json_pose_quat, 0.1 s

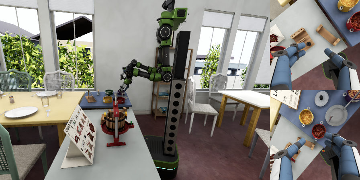R 507 -117 1067, 35 2 -94, -48 -85 -20, 51, tips 0 -35 145, 12 34 147, -12 34 147. L 429 201 1010, 42 0 -91, -31 -94 -15, 51, tips 0 35 145, 12 -34 147, -12 -33 146. Base. Camera 120 1483 1386, 14 -95 -27, -99 -16 5
{"right": {"position": [0.507, -0.117, 1.067], "rotation": [0.060, -0.948, 0.264, -0.168], "gripper": 0.051, "thumb": [0.000, -0.035, 0.145], "index": [0.012, 0.034, 0.147], "middle": [-0.012, 0.034, 0.147]}, "left": {"position": [0.429, 0.201, 1.010], "rotation": [0.039, -0.962, 0.172, -0.209], "gripper": 0.051, "thumb": [0.000, 0.035, 0.145], "index": [0.012, -0.034, 0.147], "middle": [-0.012, -0.033, 0.146]}, "base": [0.000, 0.000, 0.000]}

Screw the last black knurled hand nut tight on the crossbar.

{"right": {"position": [0.507, -0.116, 1.067], "rotation": [0.059, -0.948, 0.264, -0.169], "thumb": [0.000, -0.035, 0.146]}, "left": {"position": [0.438, 0.218, 0.967], "rotation": [0.008, -0.976, 0.007, -0.218]}}
